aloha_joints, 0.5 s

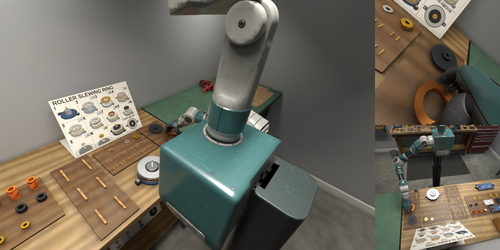R joints 11 60 -24 91 48 -44 18, 529 -391 31, 1 0 -100, 100 1 1, 83, tips 16 0 125, 21 97 125, 3 99 125, -13 94 121, -28 94 107. Torso joints 819. Base. Camera -78 294 757, 49 -66 -57, -75 -65 11
[0.190, 1.051, -0.422, 1.593, 0.846, -0.769, 0.318, 0.86, 0.016, 0.000, 0.125, 0.021, 0.097, 0.125, 0.003, 0.099, 0.125, -0.013, 0.094, 0.121, -0.028, 0.094, 0.107, 0.819, 0.000, 0.000, 0.000]

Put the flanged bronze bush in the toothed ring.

[0.192, 1.067, -0.414, 1.616, 0.853, -0.787, 0.329, 0.70, 0.016, 0.038, 0.122, 0.021, 0.075, 0.126, 0.004, 0.086, 0.125, -0.012, 0.088, 0.122, -0.028, 0.094, 0.107, 0.819, 0.000, 0.000, 0.000]
